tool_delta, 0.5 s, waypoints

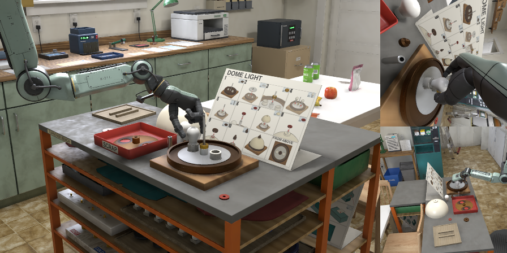R 3 493 1436, 31 79 -53, 86 1 51, 37, tips 19 18 149, 20 95 150, 8 52 89, -13 49 80. Base. Camera 606, 0 31 95, 100 1 0

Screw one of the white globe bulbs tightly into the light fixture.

R499497501459500449499t500500500m500500500r500500500 B500500500
